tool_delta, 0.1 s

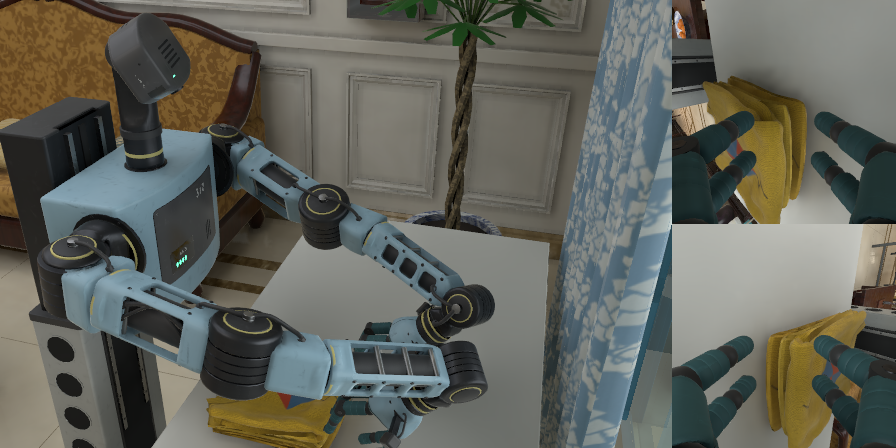R 21 781 771, -68 71 19, -68 -71 20, 46, tips 19 -31 131, 19 31 131, -19 32 131, -19 -32 131. L 62 783 931, -68 71 19, 68 71 -20, 46, tips 19 31 131, 19 -31 131, -19 -31 131, -19 31 131. Base. Camera 1623, 0 47 88, 100 0 0

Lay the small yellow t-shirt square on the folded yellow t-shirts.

R500499498500500500501t500500500i500500500m500500500r500500500 L500500500499500500500t500499500i500500500m500500500r500501500
